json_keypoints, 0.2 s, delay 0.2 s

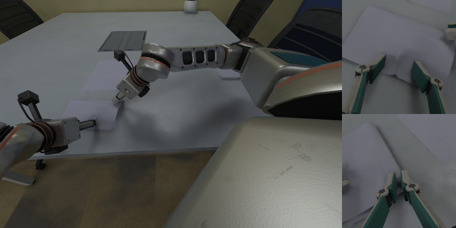R 695 -201 35, 66 27 -70, 38 -92 0, 10. L 686 -58 21, 56 -46 -69, -63 -78 0, 62. Camera 275 -58 388, 43 -48 -76, -74 -67 0
{"right": {"points": [616.0, -233.9, 118.5, 689.5, -187.2, 34.7, 700.9, -214.8, 34.6]}, "left": {"points": [618.5, -3.2, 103.7, 659.8, -89.9, 20.8, 711.8, -26.1, 20.9]}}

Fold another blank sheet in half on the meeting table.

{"right": {"points": [616.3, -234.0, 118.6, 689.9, -187.2, 34.8, 701.3, -214.9, 34.7]}, "left": {"points": [619.4, -3.8, 100.2, 657.7, -93.5, 16.8, 715.0, -23.0, 16.8]}}
